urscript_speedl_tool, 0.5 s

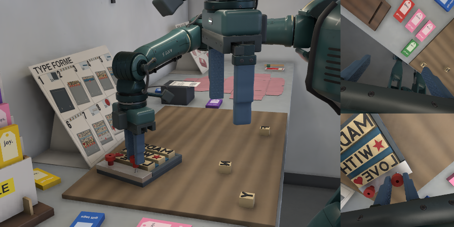R -91 355 816, 0 100 -1, 59 0 -81, 25. L 74 142 503, 0 100 0, -14 0 99, 110. Base. Camera 430, -1 30 95, 100 3 0

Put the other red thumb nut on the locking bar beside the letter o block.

speedl(in_tool([0.000, 0.000, 0.016, 0.00, 0.00, 0.02]), a=5) # right
rq_move(220) # right
speedl(in_tool([0.000, 0.000, 0.000, 0.00, 0.00, 0.00]), a=5) # left
rq_move(0) # left
set_base([0.000, 0.000, 0.000])
